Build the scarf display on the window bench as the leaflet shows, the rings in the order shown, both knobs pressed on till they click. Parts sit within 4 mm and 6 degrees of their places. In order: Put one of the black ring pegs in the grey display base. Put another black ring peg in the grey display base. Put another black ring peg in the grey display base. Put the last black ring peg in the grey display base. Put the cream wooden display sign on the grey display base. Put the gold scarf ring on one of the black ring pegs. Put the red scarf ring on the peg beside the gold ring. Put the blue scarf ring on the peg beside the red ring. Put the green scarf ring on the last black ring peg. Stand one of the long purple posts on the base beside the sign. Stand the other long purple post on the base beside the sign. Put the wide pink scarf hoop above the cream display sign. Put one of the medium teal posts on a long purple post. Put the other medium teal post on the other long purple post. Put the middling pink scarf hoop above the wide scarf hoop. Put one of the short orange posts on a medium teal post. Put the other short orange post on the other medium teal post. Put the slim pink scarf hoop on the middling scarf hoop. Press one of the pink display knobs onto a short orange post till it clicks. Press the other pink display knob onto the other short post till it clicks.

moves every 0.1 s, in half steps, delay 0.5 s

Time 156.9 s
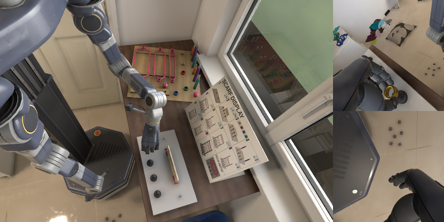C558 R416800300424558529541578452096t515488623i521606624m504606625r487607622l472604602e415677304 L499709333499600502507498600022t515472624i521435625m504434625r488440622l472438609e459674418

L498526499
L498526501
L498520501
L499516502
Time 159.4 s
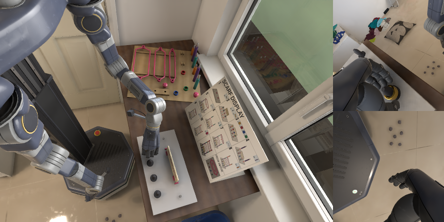C558 R416800300424558529541578452096t515488623i521606624m504606625r487607622l472604602e415677304 L499720334499600502507498600037t515479624i521428625m504428625r488427622l472425609e456675417

L535488593500470500500
L537498599500466500500
L535502599500464500500
L536502597502464501500
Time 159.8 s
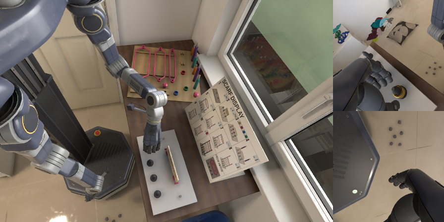C558 R416800300424558529541578452096t515488623i521606624m504606625r487607622l472604602e415677304 L500709336499600502503498600037t515479624i521427625m504427625r488426622l473424609e456675418

L536502597502466499500
L534502594502466499500
L535502593502464501500
L535502591500464500500
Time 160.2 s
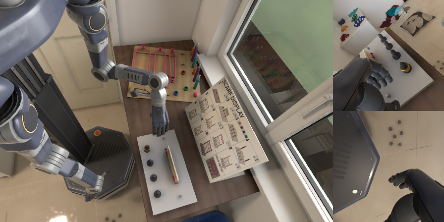C558 R416800300424558529541578452096t515488623i521606624m504606625r487607622l472604602e415677303 L508704356499600501480499598038t515479624i521427625m504427625r488426622l473424609e440677410

L533502590501464498500
L531500590501464498500
L532498588500464500500
L532500588500462500500
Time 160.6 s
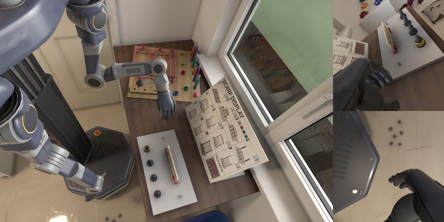C558 R416800300424558529541578452096t515488623i521606624m504606625r487607622l472604602e415677303 L517705380499600501451499587038t515479624i521427625m504427625r488426622l473424609e436677403

L532500588501464498500
L533500590501464498500e513496543
L533500590502464501500
L533500592502464501500
